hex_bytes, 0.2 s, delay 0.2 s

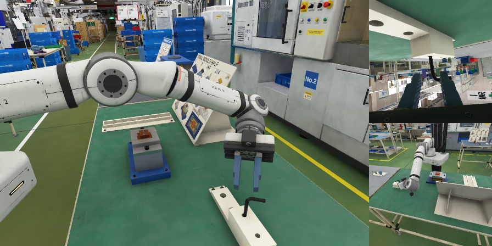R 118 317 390, -25 40 -88, 96 -4 -29, 28. Base. Camera 405, -2 40 91, 100 4 0

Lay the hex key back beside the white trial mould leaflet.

8097F8814800800800BDB800800800
